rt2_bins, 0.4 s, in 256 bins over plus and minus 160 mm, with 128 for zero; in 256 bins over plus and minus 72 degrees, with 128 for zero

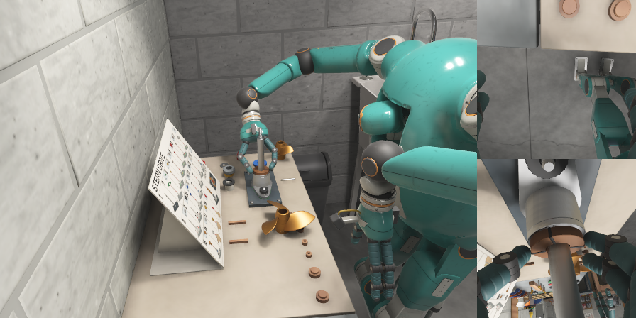R 445 -154 880, -10 64 -76, -99 -1 12, 49, tips 0 -33 145, 12 33 146, -12 33 147. L 276 307 907, 0 0 -100, 0 -100 0, 126, tips 0 75 145, 12 -74 147, -12 -74 147. Base. Camera 535 842 1453, -2 -88 -47, -100 5 -5

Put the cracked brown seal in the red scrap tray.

0 128 128 128 128 128 128 202 128 133 127 128 125 127 128 125 127 128 128 128 128 128 128 0 128 128 128 128 128 128 128 128 128 128 128 128
